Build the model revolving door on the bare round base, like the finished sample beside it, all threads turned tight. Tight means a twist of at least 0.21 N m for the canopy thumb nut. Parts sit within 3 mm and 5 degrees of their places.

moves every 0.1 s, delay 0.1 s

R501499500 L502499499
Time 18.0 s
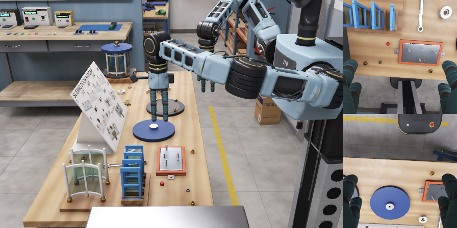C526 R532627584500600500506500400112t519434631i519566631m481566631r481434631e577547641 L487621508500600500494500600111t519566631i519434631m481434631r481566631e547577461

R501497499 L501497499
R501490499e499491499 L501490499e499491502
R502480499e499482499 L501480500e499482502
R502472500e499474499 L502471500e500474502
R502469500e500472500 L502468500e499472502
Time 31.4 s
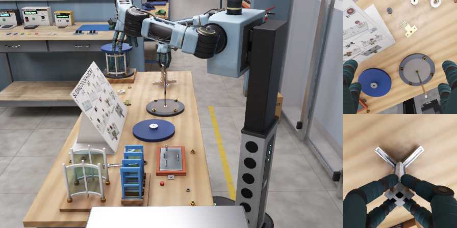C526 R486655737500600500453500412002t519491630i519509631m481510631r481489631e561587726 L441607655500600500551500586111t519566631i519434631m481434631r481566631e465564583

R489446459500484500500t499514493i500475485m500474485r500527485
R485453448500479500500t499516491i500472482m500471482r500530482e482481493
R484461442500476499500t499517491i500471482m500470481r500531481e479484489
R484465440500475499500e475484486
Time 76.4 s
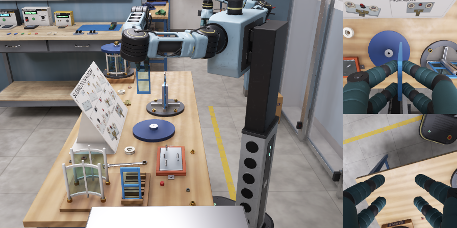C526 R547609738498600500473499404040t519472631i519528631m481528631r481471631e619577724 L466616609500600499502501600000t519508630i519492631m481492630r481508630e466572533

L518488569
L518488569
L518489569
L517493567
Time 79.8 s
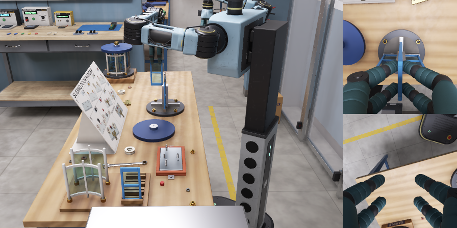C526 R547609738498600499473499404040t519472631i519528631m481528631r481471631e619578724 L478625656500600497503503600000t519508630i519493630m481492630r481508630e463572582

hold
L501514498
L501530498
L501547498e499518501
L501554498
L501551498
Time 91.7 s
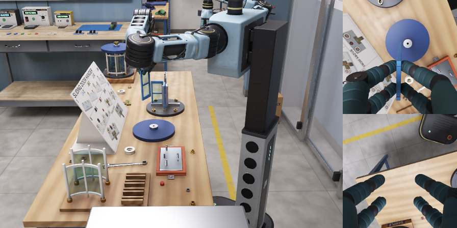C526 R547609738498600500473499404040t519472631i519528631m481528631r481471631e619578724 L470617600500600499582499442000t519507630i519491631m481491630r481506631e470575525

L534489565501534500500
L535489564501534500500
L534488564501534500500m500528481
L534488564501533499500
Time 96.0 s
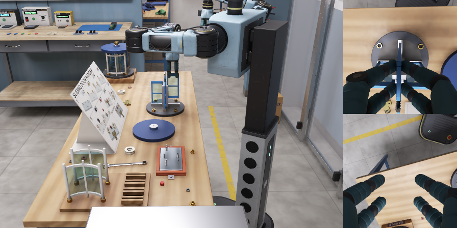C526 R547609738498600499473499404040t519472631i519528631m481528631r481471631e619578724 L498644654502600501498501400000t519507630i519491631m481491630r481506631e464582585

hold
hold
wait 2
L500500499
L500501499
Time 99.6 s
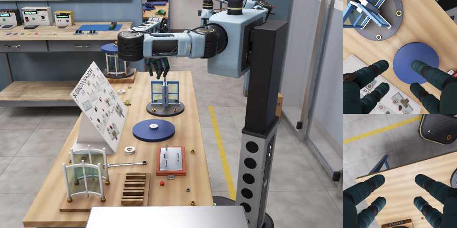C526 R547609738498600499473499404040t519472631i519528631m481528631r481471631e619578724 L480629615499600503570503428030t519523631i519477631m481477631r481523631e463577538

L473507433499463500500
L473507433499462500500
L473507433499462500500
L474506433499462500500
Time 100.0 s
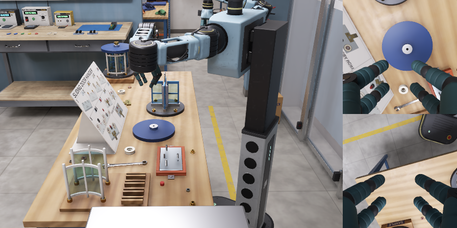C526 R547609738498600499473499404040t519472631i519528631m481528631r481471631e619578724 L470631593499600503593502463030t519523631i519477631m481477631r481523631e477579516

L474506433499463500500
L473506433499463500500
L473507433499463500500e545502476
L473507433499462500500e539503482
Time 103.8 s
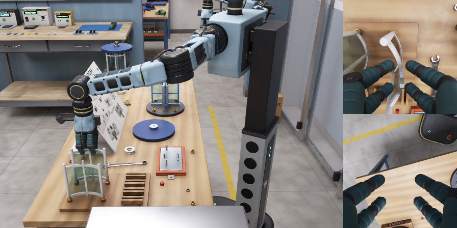C526 R547609738498600499473499404040t519472631i519528631m481528631r481471631e619578724 L427652496500600500499500600012t519514631i519485631m481484631r481514631e502581498

Lt500495500i500505500m500504500r500495500
Lt500495500i500505500m500504500r500495500
Lt500495500i500505500m500504500r500495500
Lt500501500i500500499m500504501r500495500
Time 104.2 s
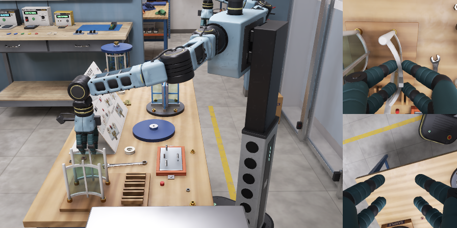C526 R547609738498600499473499404040t519472631i519528631m481528631r481471631e619578724 L427652496500600500499500600003t519509631i519490631m481488631r481509631e502581498

Lt500501500m500504501r500500499
L501497500t500492496i500513494m500510495r500489494
L501484500t500483492i500524488m500521488r500477487
L502467503t500478488i500531481m500528481r500469480
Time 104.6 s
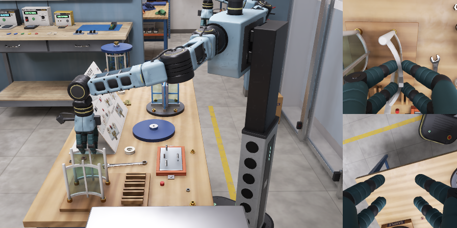C526 R547609738498600499473499404040t519472631i519528631m481528631r481471631e619578724 L427652496500600500499500600001t519508631i519491630m481491631r481508631e502581498

L505450510
L508442521t500480489
L513446536500501500500i500530481r500471481e510499496
L517455549m500527483e508501497
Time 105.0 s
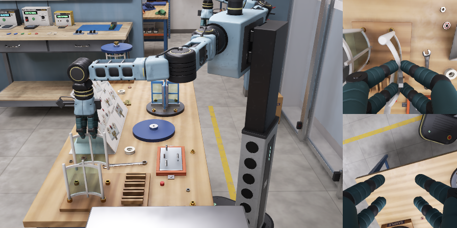C526 R547609738498600500473499404040t519472631i519528631m481528631r481471631e619578724 L428637500500600500499500600000t519507630i519492630m481491630r481507630e505580497

L520468559e506502498
L522476564e502501500
L523482567e498501502
L523484568e493501502
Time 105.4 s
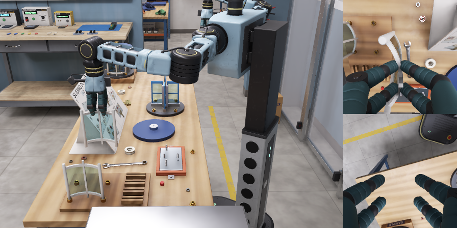C526 R547609738498600499473499404040t519472631i519528631m481528631r481471631e619578725 L435626519499600499500501600000t519507630i519492630m481491630r481507630e508580496

L523485569
L523485569
L524485569501501499500
L524484568
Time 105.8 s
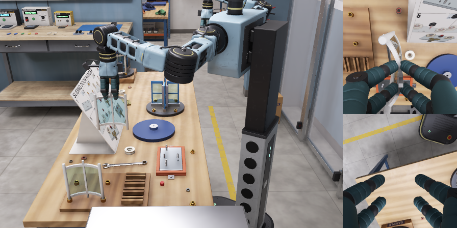C526 R547609738498600499473499404040t519472631i519528631m481528631r481471631e619578724 L442621541499600499500501600000t519507630i519492630m481491630r481507630e504580497

L524485568
L523485568
L523485569
L523485569
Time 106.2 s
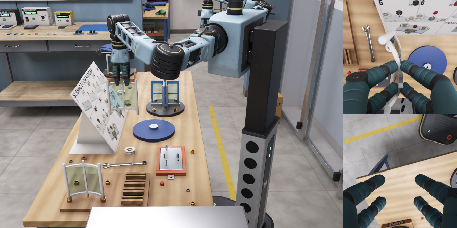C526 R547609738498600500473499404040t519472631i519528631m481528631r481471631e619578724 L450616564499600499501501600000t519507630i519492630m481491630r481507630e494578502

L523485569
L524485568e454490543
L524484568e456487547
L524484568501501500500e459483553
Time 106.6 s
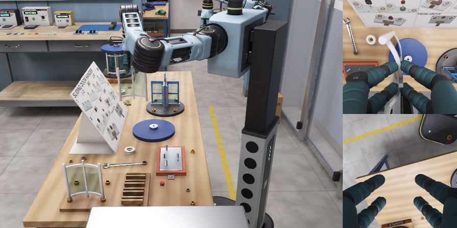C526 R547609738498600500473499404040t519472631i519528631m481528631r481471631e619578724 L458611586500600499501501600000t519507630i519492630m481491630r481507630e479576513

L524484568
L524485568
L524485568
L524485568
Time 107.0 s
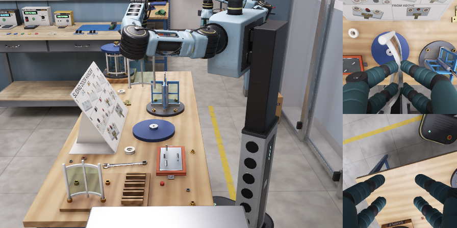C526 R547609738498600500473499404040t519472631i519528631m481528631r481471631e619578724 L466606608499600499502501600000t519507630i519492630m481491630r481507630e467571532

L524485568
L524485568
L524485568e499482570
L524485568501501499500i500531480m500526484e506480569
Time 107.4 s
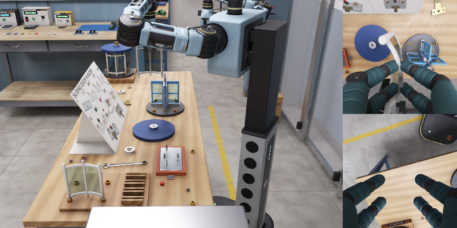C526 R547609738498600500473499404040t519472631i519528631m481528631r481471631e619578724 L473601631500600499502501600000t519507630i519492630m481491630r481507630e461566555

L524485567e514474566
L523485567e520476565
L523490566e525481565
L522498565
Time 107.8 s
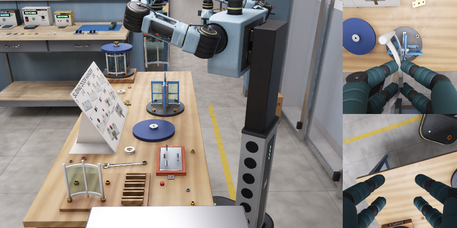C526 R547609738498600499473499404040t519472631i519528631m481528631r481471631e619577724 L481596653501600499503501600000t519507630i519492630m481491630r481507630e465558578

L520514558
L517529549
L512544534
L508553521
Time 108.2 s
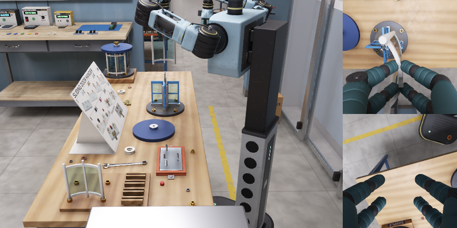C526 R547609738498600499473499404040t519472631i519528631m481528631r481471631e619578724 L488601672501600499503501600000t519507630i519492630m481491630r481507630e474557597

L504558509
L502560502
L502559499
L502559499
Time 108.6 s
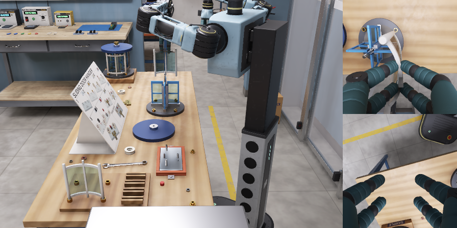C526 R547609738498600499473499404040t519472631i519528631m481528631r481471631e619578724 L489620676501600499503501600000t519507630i519492630m481491630r481507630e474565601

L501558499
L501557498
L501550498
L501541498
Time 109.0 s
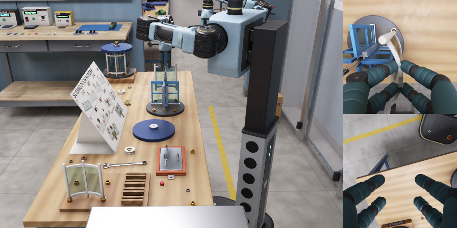C526 R547609738498600499473499404040t519472631i519528631m481528631r481471631e619578724 L489639677501600499503501600000t519507630i519492630m481491630r481507630e473574602

L501525498
hold
hold
L500500498
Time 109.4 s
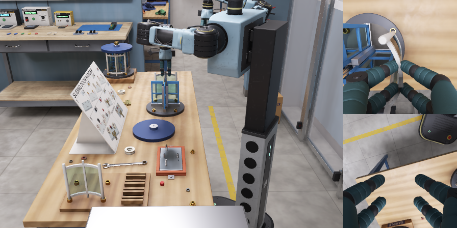C526 R547609738498600499473499404040t519472631i519528631m481528631r481471631e619578724 L489648676501600500503500600000t519507630i519492630m481491630r481507630e473580603

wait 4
L500499497
hold
Li500531479m500525485r500472482
L500499498
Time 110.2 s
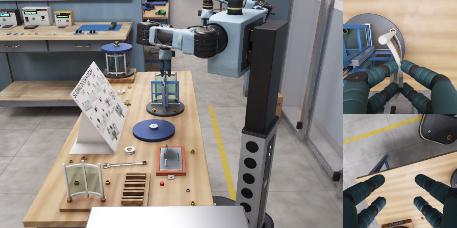C526 R547609738498600499473499404040t519472631i519528631m481528631r481471631e619578724 L489648676500600500503500600000t519507630i519492630m481491630r481507630e473580602

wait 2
L500500499500500501500
L501501499499500502500
L501502499
L501502498
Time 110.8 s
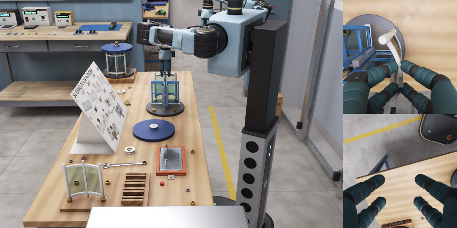C526 R547609738498600499473499404040t519472631i519528631m481528631r481471631e619578724 L489649676499600499503501600000t519507630i519492630m481491630r481507630e473580602

L500504498
L500507498
L500509498
L501509498
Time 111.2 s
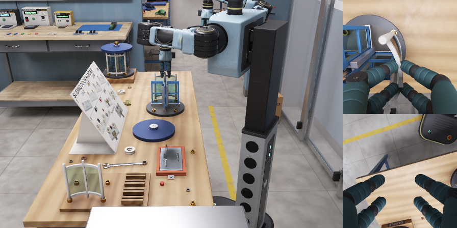C526 R547609738498600499473499404040t519472631i519528631m481528631r481471631e619578724 L489650676499600499503501600000t519507630i519492630m481491630r481507630e473580603

hold
hold
L500500499
hold
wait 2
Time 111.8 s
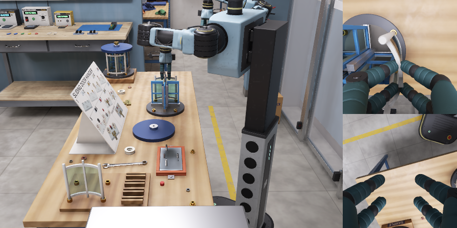C526 R547609738498600499473499404040t519472631i519528631m481528631r481471631e619578724 L489653676499600499503501600000t519507630i519492630m481491630r481507631e474582603

Lt500490495i500518491m500513494r500485493
Lt500501500i500501500m500499500r500499500
L501498498t500502500i500498500m500498500r500502500
L501495498t500504500i500496500m500496500r500504500
L500484498t500511500i500490500m500490500r500511500
L500469497t500515500i500486500m500486500r500515500
L498453492t500511500i500490500m500491500r500512500
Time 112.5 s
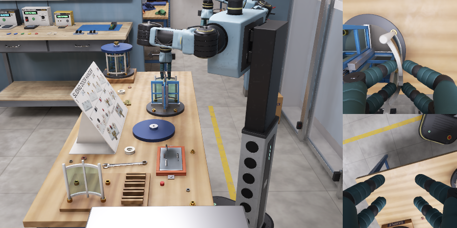C526 R547609738498600499473499404040t519472631i519528631m481528631r481471631e619578724 L489651676499600499503501600009t519513631i519487631m481486631r481512631e473581603

L497444484t500505500
L493445470r500502500
L488454456
L484470443
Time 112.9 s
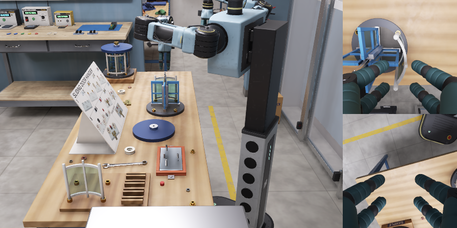C526 R547609738498600499473499404040t519472631i519528631m481528631r481471631e619578724 L488635672498600500503501600030t519523631i519477631m481477631r481523631e470573598

L482484435
L482495432499499499500
L482501431
L482504431
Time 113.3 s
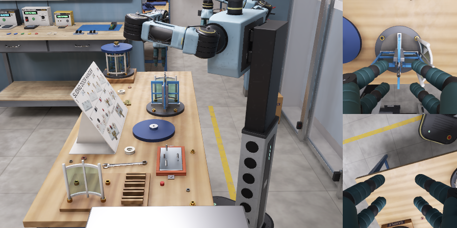C526 R547609738498600499473499404040t519472631i519528631m481528631r481471631e619578724 L482627653498600500502500600030t519523631i519477631m481477631r481523631e463569579

L482505430
L482505430e504502431
L482506430
L482505430
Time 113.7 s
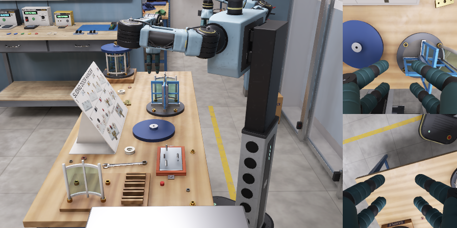C526 R547609738498600499473499404040t519472631i519528631m481528631r481471631e619578724 L475628631499600500502500600030t519523631i519477631m481477631r481523631e460570556

L482506430
L482505430
L482506431
L482505431
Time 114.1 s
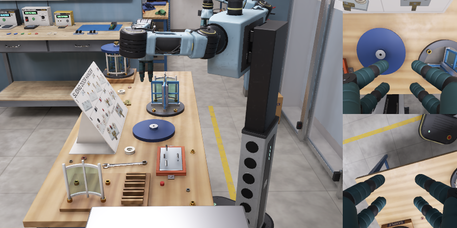C526 R547609738498600499473499404040t519472631i519528631m481528631r481471631e619578724 L468630609499600500502500600030t519523631i519477631m481477631r481523631e467573532

L482506431499499500500
L482505430
L482506430
L482505430
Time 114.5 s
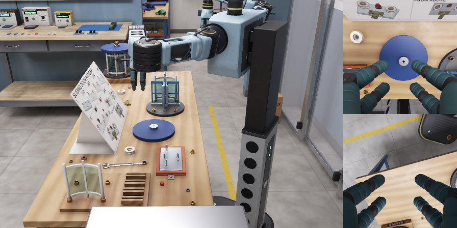C526 R547609738498600499473499404040t519472631i519528631m481528631r481471631e619578724 L461632586499600500501500600030t519523631i519477631m481477631r481523631e481578512

L482506431
L482505431
L482506430e543511482
L482505430
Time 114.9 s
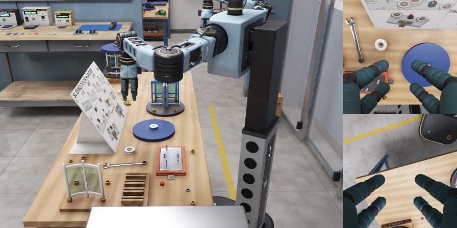C526 R547609738498600499473499404040t519472631i519528631m481528631r481471631e619578724 L455633564499600500501500600030t519523631i519477631m481477631r481523631e497581500

L482505430
L482506431
L482506431e521504495
L482506431e518505496
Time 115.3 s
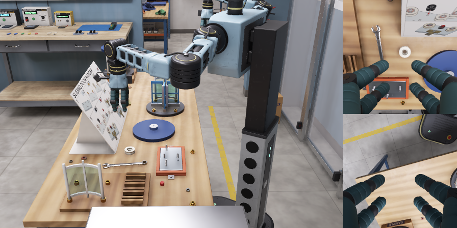C526 R547609738498600499473499404040t519472631i519528631m481528631r481471631e619577724 L448635542499600500501500600030t519523631i519477631m481477631r481523631e509584496

L482505430
L482505430
L482505430
L482505430499499501500e495501501
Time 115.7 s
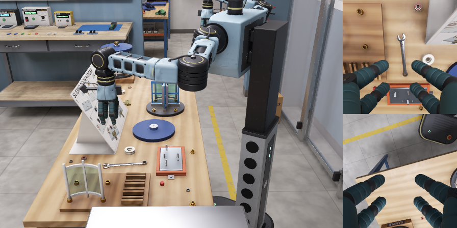C526 R547609738498600499473499404040t519472631i519528631m481528631r481471631e619577724 L441637519500600500501500600030t519523631i519477631m481477631r481523631e513585494

L482505430
L482505431
L483505431
L483505432
